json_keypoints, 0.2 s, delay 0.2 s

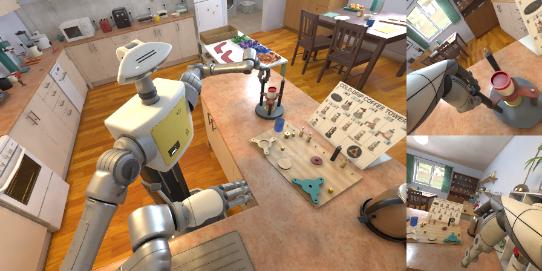R 410 -168 417, 18 61 -77, 74 43 52, 104, tips 9 -10 133, 25 112 135, 7 113 135, -11 113 131. L 286 773 229, 2 3 -100, -56 -83 -3, 12, tips 16 -37 133, 26 -64 135, 6 -66 135, -11 -46 60. Base. Camera 529 -396 927, -40 58 -71, 88 45 -13
{"right": {"points": [387.8, -241.1, 509.0, 364.1, -194.4, 384.5, 455.2, -140.8, 448.8], "thumb": [8.8, -10.0, 133.1], "index": [24.9, 112.3, 134.9], "middle": [6.5, 112.7, 135.3], "ring": [-11.4, 113.1, 131.3]}, "left": {"points": [283.3, 769.5, 348.8, 276.9, 759.5, 228.3, 294.8, 786.1, 229.4], "thumb": [16.4, -36.7, 133.2], "index": [26.1, -64.3, 134.7], "middle": [6.0, -65.7, 134.8], "ring": [-10.9, -46.4, 60.0]}, "base": [0.0, 0.0, 0.000]}

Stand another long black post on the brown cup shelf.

{"right": {"points": [388.1, -241.1, 508.9, 364.4, -194.3, 384.5, 455.6, -140.8, 448.8], "thumb": [8.8, -9.9, 133.1], "index": [24.9, 112.2, 134.9], "ring": [-11.4, 113.0, 131.4]}, "left": {"points": [283.0, 768.6, 335.5, 279.5, 763.4, 215.2, 290.7, 779.9, 215.8], "thumb": [15.3, -68.5, 119.2], "index": [22.8, -48.3, 128.6], "middle": [6.0, -49.5, 126.7], "ring": [-10.8, -45.6, 60.7]}, "base": [0.0, -0.1, 0.000]}
